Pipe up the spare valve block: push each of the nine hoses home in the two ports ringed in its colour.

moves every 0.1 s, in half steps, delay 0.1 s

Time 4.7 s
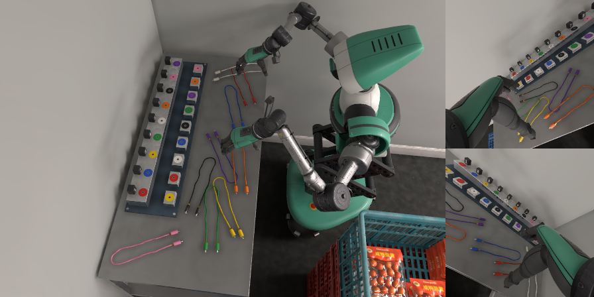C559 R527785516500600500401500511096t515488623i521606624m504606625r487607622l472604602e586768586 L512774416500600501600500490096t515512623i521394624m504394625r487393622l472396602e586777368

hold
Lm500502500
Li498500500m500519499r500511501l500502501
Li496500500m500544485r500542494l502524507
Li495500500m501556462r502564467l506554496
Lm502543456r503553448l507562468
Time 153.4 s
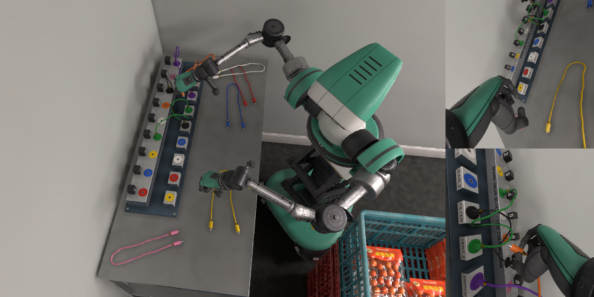C559 R440815518461577550418495444001t519535606i518558608m506545562r490543555l478542551e547774561 L484809388483597481576501435011t518472606i518435608m506456574r490460566l478461560e583787353

R440514494534496520500
R444520494535494522500
R451526495535494522500
R457538496534494520500
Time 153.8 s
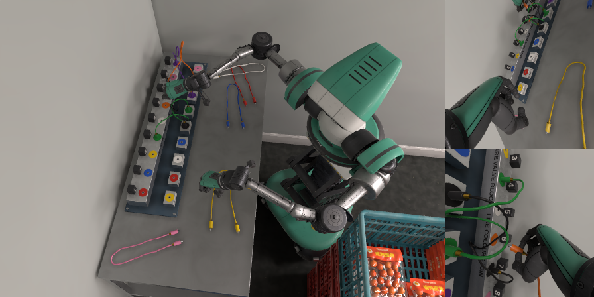C559 R430818518451559564420497441001t519536606i518558608m506545562r490543555l478542551e537788556 L483809388483597481576501435011t518472606i518435608m506456574r490460566l478461560e583787353

R464546497530496518500
R476546497519498510500
R487538498507498505500
R496522500t502526482i506474481
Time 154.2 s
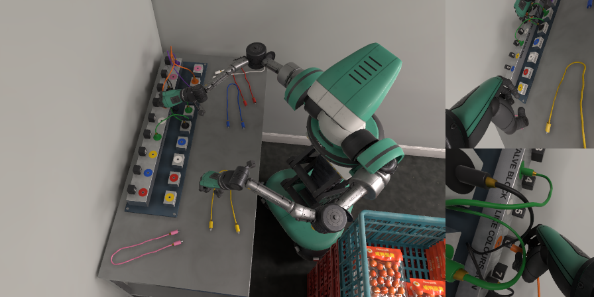C559 R423827517445546570421499439001t519536606i518558608m506545562r490543555l478542551e534797552 L483809388483597481576501435011t518472606i518435608m506456574r490460566l478461560e583787353

Rt502522485i505477484m500501499r500501499l500500499
Rt501518489i504480488m500501498r500501498
Rt500514492i503484491
Rm500501500r500500499
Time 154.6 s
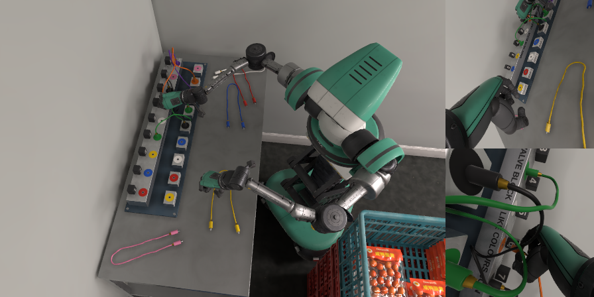C559 R423828517445545570421499439002t519535606i519558608m506546561r490544554l477542550e534797552 L484809388483597481576501435011t518472606i518435608m506456574r490460566l478461560e583787353

Rm500500501r500500501
hold
hold
hold
hold
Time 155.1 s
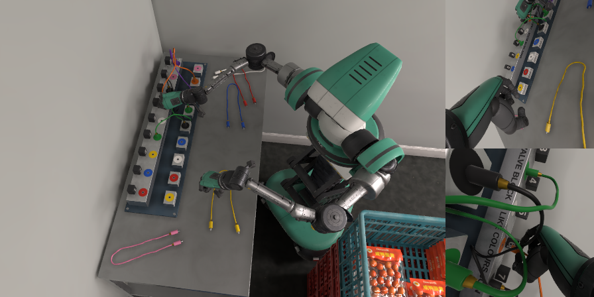C559 R423828517445545570421499439002t518534606i519557609m506546562r490544555l477542550e534797552 L484809388483597481576501435011t518472606i518435608m506456574r490460566l478461560e583787353

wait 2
R499504503502500499500
R497510504
R499512503
R500512500
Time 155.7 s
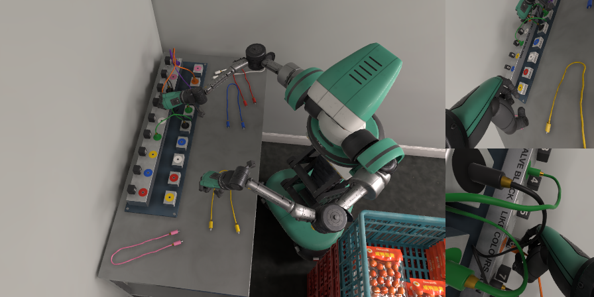C559 R423829518445545570421500439002t518534606i519557609m506546562r490544555l477542550e534798552 L483809388483597481576501435011t518472606i518435608m506456574r490460566l478461560e583787353

R502510499
R502512499
R503510498498500501500
R503512498497500502500t502516491i503483490m500500501r500499501l501500501
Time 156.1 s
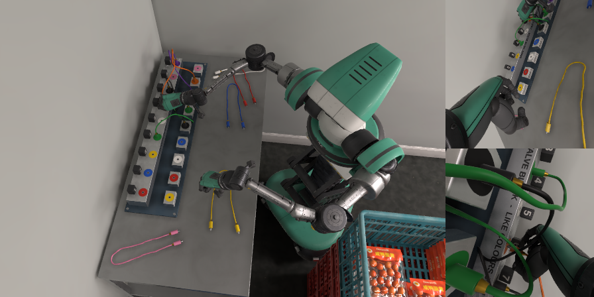C559 R423831518445545570421499439002t518534606i519558609m506546562r490544555l477542550e534798552 L484809388483597481576501435011t518472606i518435608m506456574r490460566l478461560e583787353

R504516495497500504500t502519489i503481487
R504518495497498504500t503522487i504478485
Rt504524484i506476482
Rt505526481i506474479
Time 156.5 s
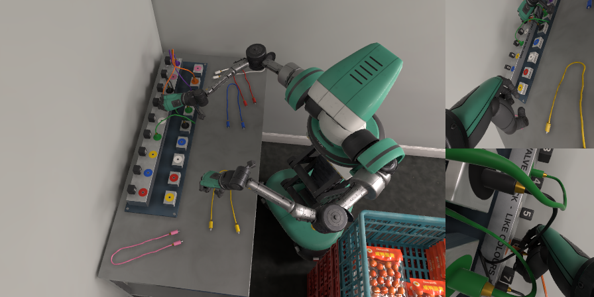C559 R424831518443545569421495438002t516535606i518558609m506546563r490543556l478542551e534798553 L484809388483597481576501435011t518472606i518435608m506456574r490460566l478461560e583787353

R502516499499500498500t506529479i507472477
hold
Rt506528479
Ri507471476
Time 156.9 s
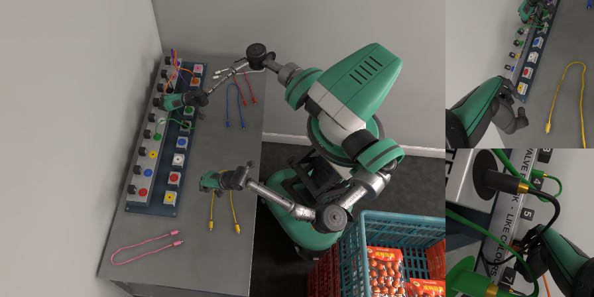C559 R423832518443545569421495439001t516536606i518558609m506546563r490543556l478542551e535798553 L484809388483597481576501435011t518472606i518435608m506456574r490460566l478461560e583787353

hold
hold
hold
hold
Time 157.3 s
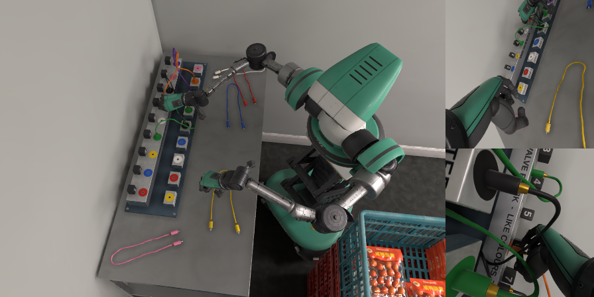C559 R424832518443545569421495438001t516536606i518558609m506546563r490543556l478542551e535798553 L484809388483597481576501435011t518472606i518435608m506456574r490460566l478461560e583787353

hold
hold
hold
hold
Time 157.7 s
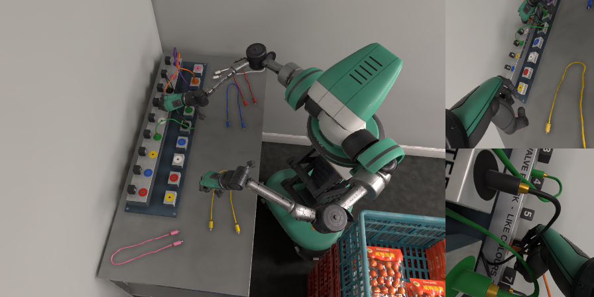C559 R424832518443545569421495438001t516536606i518559609m506546563r490543556l478542551e535798553 L484809388483597481576501435011t518472606i518435608m506456574r490460566l478461560e583787353

hold
hold
hold
hold
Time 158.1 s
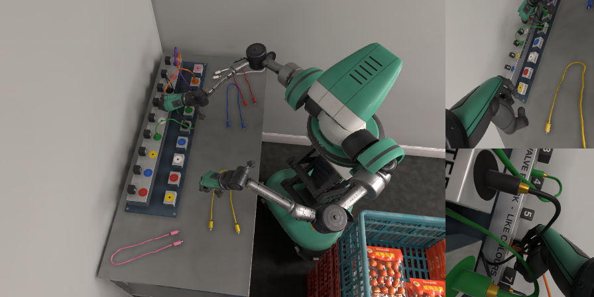C559 R424832518443545569421495438001t516536606i518559609m506546563r490543556l478542551e535798553 L484809388483597481576501435011t518472606i518435608m506456574r490460566l478461560e583787353

hold
hold
hold
hold
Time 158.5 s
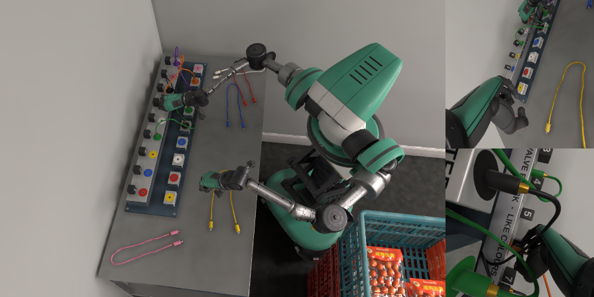C559 R424832518443545569421495438001t516536606i518559609m506546563r490543556l478542551e535798553 L484809388483597481576501435011t518472606i518435608m506456574r490460566l478461560e583787353

hold
hold
hold
hold
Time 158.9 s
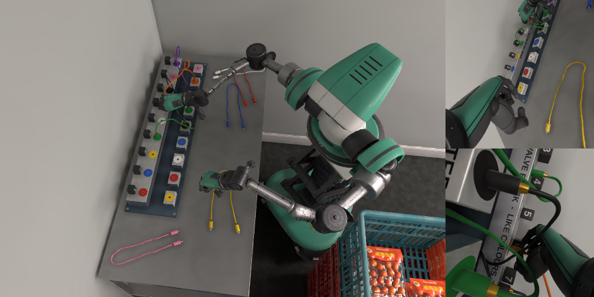C559 R424832518443545569421495438001t516536606i518559609m506546563r490543556l478542551e535798553 L484809388483597481576501435011t518472606i518435608m506456574r490460566l478461560e583787353

hold
hold
R502516499496500505500
R503522498492500511500
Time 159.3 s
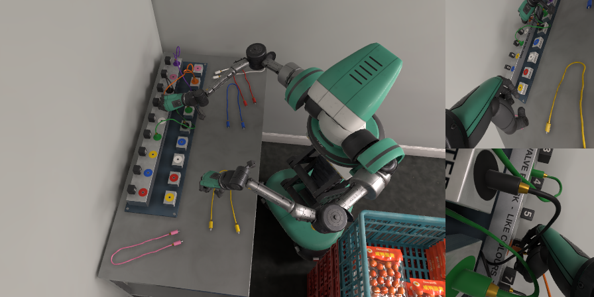C559 R424832518443545568421493439001t515536606i518559609m506546563r490543556l478542551e535797553 L484809388483597481576501435011t518472606i518435608m506456574r490460566l478461560e583787353

R503528498491500509500
R502534499492500507500
R500538500492498507500
R500540500494498506500
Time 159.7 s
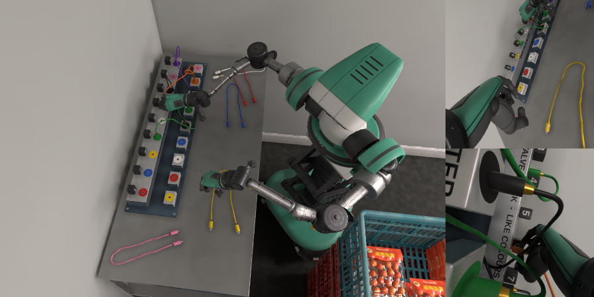C559 R424834518439544566422483439001t513537606i518559609m506546563r490543556l478542551e536797554 L484809388482597481576501435011t518472606i518435608m506456574r490460566l478461560e583787353

R500532500496500505500
R500532500497500502500
R499530503497500502500
R499528503
